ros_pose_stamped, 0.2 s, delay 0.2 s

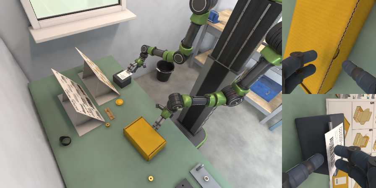R 327 -542 877, 93 10 -34, 34 3 94, 15, tips 0 -16 145, 12 16 146, -12 16 146. L 510 3 908, 62 2 -79, -74 -31 -59, 37, tips 0 28 146, 12 -26 147, -12 -26 147. Base. Camera 966 297 1829, -45 -47 -76, -78 62 8
right_pose: {position: {x: 0.3274, y: -0.5424, z: 0.8775}, orientation: {x: 0.549, y: 0.608, z: 0.427, w: 0.384}}
right_gripper: {position: 0.0148}
right_thumb: {thumb_x: 0.0000, thumb_y: -0.0163, thumb_z: 0.1447}
right_index: {index_x: 0.0115, index_y: 0.0156, index_z: 0.1458}
right_middle: {middle_x: -0.0115, middle_y: 0.0157, middle_z: 0.1460}
left_pose: {position: {x: 0.5098, y: 0.0031, z: 0.9076}, orientation: {x: -0.767, y: 0.552, z: -0.260, w: 0.200}}
left_gripper: {position: 0.0367}
left_thumb: {thumb_x: 0.0000, thumb_y: 0.0278, thumb_z: 0.1459}
left_index: {index_x: 0.0115, index_y: -0.0256, index_z: 0.1469}
left_middle: {middle_x: -0.0115, middle_y: -0.0265, middle_z: 0.1467}
base: {forward: 0.0000, left: 0.0000, turn_left: 0.000}

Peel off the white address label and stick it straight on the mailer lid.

right_pose: {position: {x: 0.3331, y: -0.5425, z: 0.8774}, orientation: {x: 0.550, y: 0.608, z: 0.426, w: 0.384}}
right_gripper: {position: 0.0013}
right_thumb: {thumb_x: 0.0000, thumb_y: -0.0093, thumb_z: 0.1454}
right_index: {index_x: 0.0115, index_y: 0.0086, index_z: 0.1464}
right_middle: {middle_x: -0.0115, middle_y: 0.0075, middle_z: 0.1469}
left_pose: {position: {x: 0.5487, y: 0.0373, z: 0.9249}, orientation: {x: -0.908, y: 0.336, z: -0.249, w: 0.020}}
left_gripper: {position: 0.0312}
left_thumb: {thumb_x: 0.0000, thumb_y: 0.0249, thumb_z: 0.1454}
left_index: {index_x: 0.0115, index_y: -0.0235, index_z: 0.1467}
left_middle: {middle_x: -0.0115, middle_y: -0.0239, middle_z: 0.1463}
base: {forward: 0.0001, left: 0.0001, turn_left: 0.001}
